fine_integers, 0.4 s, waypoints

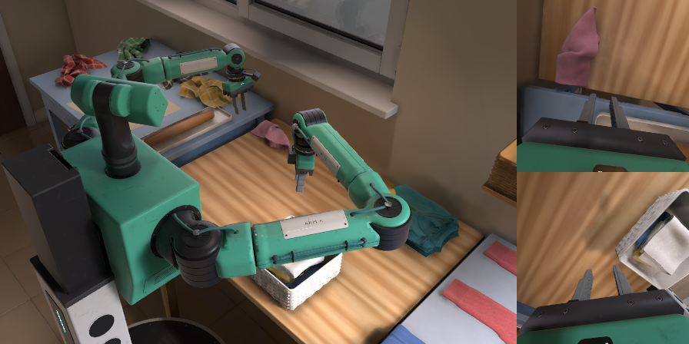R 526 -119 177, -5 7 -100, -69 -72 -2, 38. L 724 358 133, 2 -15 -99, -100 -3 -1, 26. Base. Camera -336 -861 1114, 54 57 -62, 73 -69 0
52576,-11887,17717,-28693,11461,1083,3813,72363,35796,13271,21751,-21226,1778,2630,0,0,0

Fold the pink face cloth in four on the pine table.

63730,-1138,14925,-25428,15136,2635,3813,73845,35791,12028,22116,-21768,1174,2631,0,-1,0
